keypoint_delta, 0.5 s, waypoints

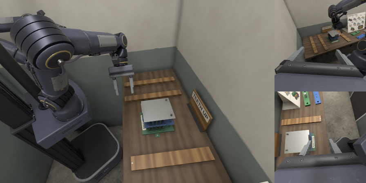R -94 414 423, 6 84 -54, -100 1 -9, 60. L -412 267 723, 88 42 -20, -29 14 -95, 110. Base. Camera 1508, -6 70 71, 100 8 0

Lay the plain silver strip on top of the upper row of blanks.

done
